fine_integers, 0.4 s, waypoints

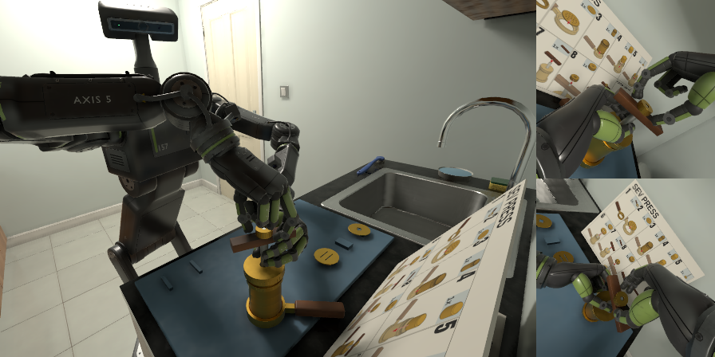R 553 -203 196, -1 0 -100, 98 22 -1, 38, tips 15 20 125, 23 73 125, 6 73 125, -10 40 65, -21 39 59. L 553 -202 143, -8 -99 -15, -100 8 -1, 5, tips 16 -35 124, 24 -54 125, 7 -55 125, -11 -43 56, -22 -41 51. Base. Camera 743 -488 420, -49 79 -37, 85 52 -3
55278,-20332,19618,-19594,-24441,172,3765,1474,2048,12458,2327,7337,12509,627,7289,12542,-975,4035,6507,-2110,3896,5875,55328,-20228,14254,12479,-13615,10858,519,1573,-3452,12426,2378,-5425,12475,681,-5518,12467,-1062,-4328,5593,-2184,-4143,5104,0,0,0

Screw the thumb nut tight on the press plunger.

55280,-20347,19664,-16307,-26767,-5,3747,1496,2068,12456,2411,7201,12517,628,7296,12540,-977,4035,6597,-2066,3906,5907,55278,-20290,14232,12478,-13554,10867,0,1520,-5241,11797,2270,-5003,12323,573,-4428,11841,-1072,-4282,5557,-2130,-4146,5115,5,-11,-4
